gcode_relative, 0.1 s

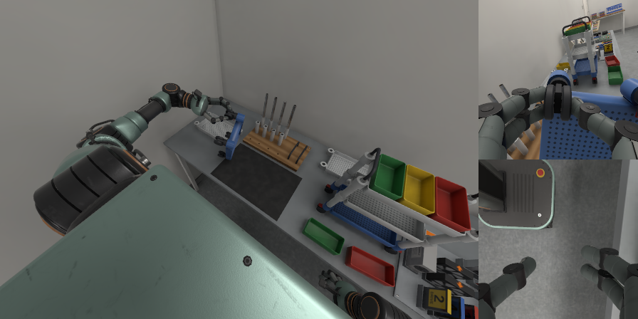R 237 -209 75, 4 16 -99, 99 10 5, 49, tips 0 -33 145, 12 33 146, -12 33 146. L 501 411 334, 38 -90 -20, -89 -30 -34, 21, tips 0 19 144, 12 -19 146, -12 -19 146. Base. Head 37 55. Camera 110 46 768, 45 35 -82, 61 -79 0

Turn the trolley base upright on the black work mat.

T1 G91 G1 X0.0 Y0.0 Z0.0 A0.0 B0.0 C0.0 S49.6
T2 G91 G1 X-0.4 Y-0.4 Z0.3 A0.0 B0.0 C0.0 S6.2
